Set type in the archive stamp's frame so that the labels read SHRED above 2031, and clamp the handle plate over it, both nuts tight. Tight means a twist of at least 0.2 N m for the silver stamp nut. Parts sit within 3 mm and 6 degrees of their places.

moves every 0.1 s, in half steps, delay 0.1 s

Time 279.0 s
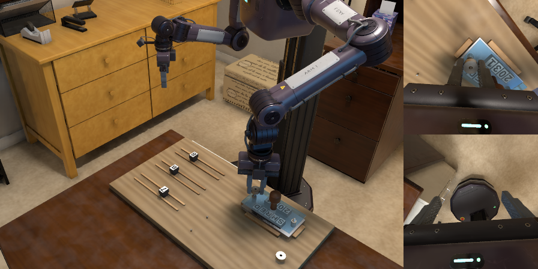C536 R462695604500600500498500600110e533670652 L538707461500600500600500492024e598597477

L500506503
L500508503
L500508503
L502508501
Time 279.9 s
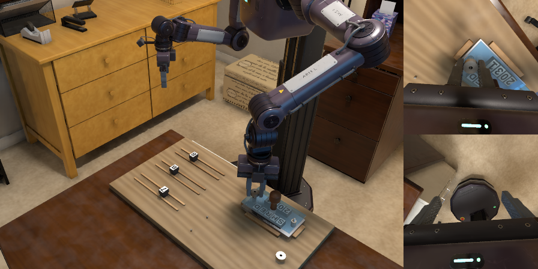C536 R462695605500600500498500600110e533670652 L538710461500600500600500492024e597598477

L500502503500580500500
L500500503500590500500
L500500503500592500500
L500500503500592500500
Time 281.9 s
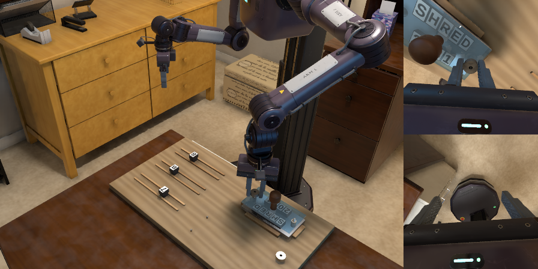C536 R462695604500600500498500600110e533670652 L538710460500600500404500527024e597599477

L502500504500590500500
L502500504500590500500
L502502504500590500500
L502502504500592500500
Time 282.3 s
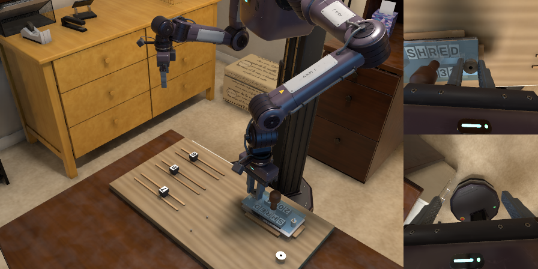C536 R462695604500600500498500600110e533670652 L538710461500600500444500583024e597599477

L502500504500592500500
L502500504500590500500
L502500504500590500500
L502500504500592500500
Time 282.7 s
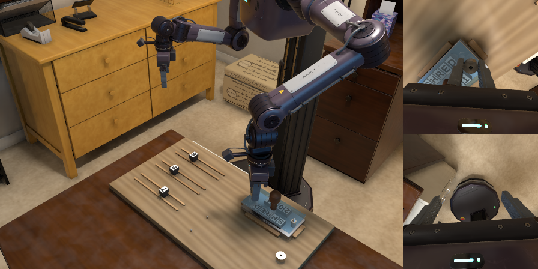C536 R462695604500600500498500600110e533670652 L538710461500600500511500599024e597599477

L502500504500592500500
L503502502500570500500
L503502502500532500500
hold
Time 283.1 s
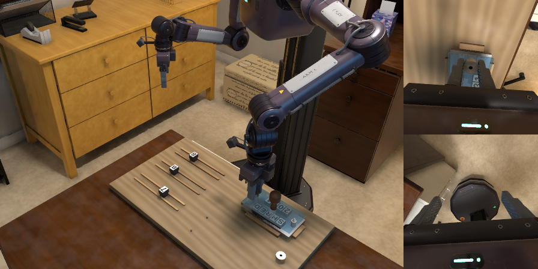C536 R462695604500600500498500600110e533670652 L538710461500600500568500573024e597599477

hold
L502498501500500500500
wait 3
L500498503500500500500
hold
hold
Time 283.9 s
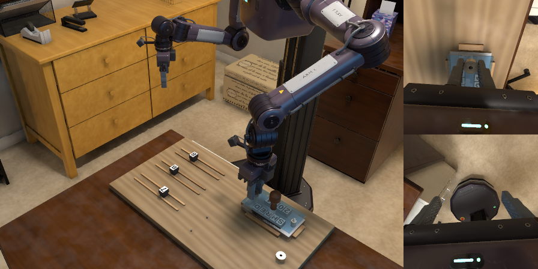C536 R462695604500600500498500600110e533670652 L538710461500600500571500571024e597599477

hold
L500498503500500500510
L500498503500500500508
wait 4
L502498501
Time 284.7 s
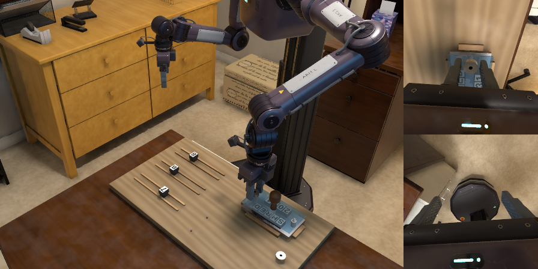C536 R462695604500600500498500600110e533670652 L538710461500600500571500571032e597599477

L502498501500470500500
L503500502500424500500
L502500504499398502500
L500498503499392502500
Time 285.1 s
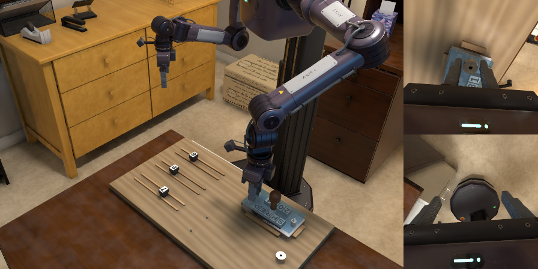C536 R462695604500600500498500600110e533670652 L538710461500600500539500592032e597599477

L503498502500390500500
L503498502500390500500
L502496501500390500500
L502496501500390500500
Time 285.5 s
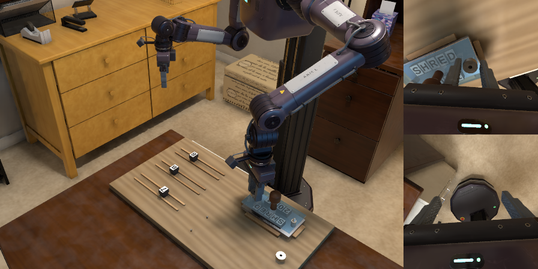C536 R462695604500600500498500600110e533670652 L538710461499600500457500590032e598599477

L502498501500390500500
L500498503500392500500
L500496503500392500500
L500496503500390500500
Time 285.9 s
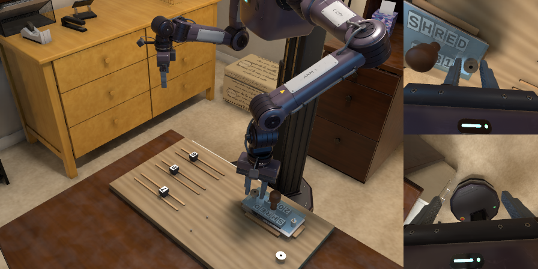C536 R462695604500600500498500600110e533670652 L538710461499600500404499528032e598599477

L502498501500390500500
L502498501500392500500
L500498503500392500500
L500498503500390500500
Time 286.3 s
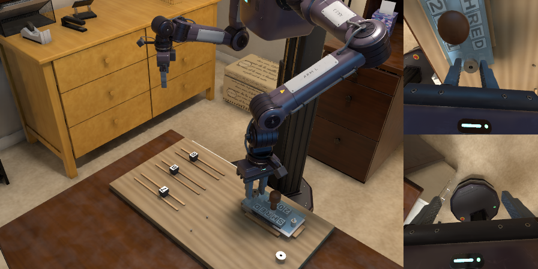C536 R462695604500600500498500600110e533670652 L538710461500600500416499446032e598599477

L500496503500390500500
L500496503500390500500
L503498502500392500500
L502498501500392500500
